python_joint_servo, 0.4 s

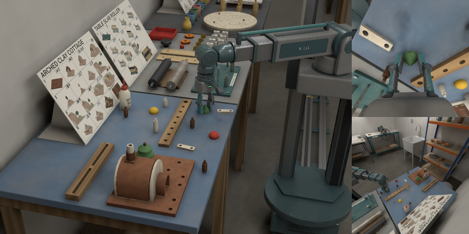R joints 55 91 57 57 0 -91 -105, 380 -469 15, 0 1 -100, 77 -64 0, 34. Torso joints 592. Base. Camera 1973 -141 942, -83 -23 -51, -27 96 0
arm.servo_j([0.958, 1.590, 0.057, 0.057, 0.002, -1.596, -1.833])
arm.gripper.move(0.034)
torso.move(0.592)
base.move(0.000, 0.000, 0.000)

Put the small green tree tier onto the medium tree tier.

arm.servo_j([0.944, 1.653, 0.064, 0.064, 0.002, -1.659, -1.818])
arm.gripper.move(0.000)
